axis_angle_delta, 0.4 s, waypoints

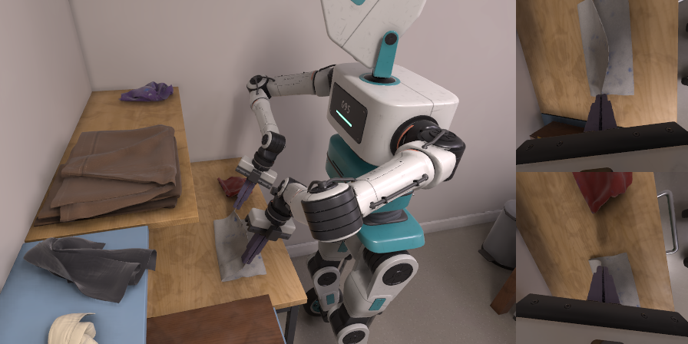R 418 -129 847, 45 2 -89, -82 40 -40, 2. L 426 104 835, 44 -3 -90, -90 -5 -44, 2. Base. Camera 546 756 1575, -18 -81 -55, -98 20 3

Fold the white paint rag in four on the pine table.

right position: -2.8 -0.1 -3.6; rotation: -0.22 -0.84 0.49 4.7; gripper: 0.0
left position: -2.4 -0.2 -2.9; rotation: 0.04 -1.00 0.00 4.3; gripper: 0.4
base: 0.0 0.0 0.0
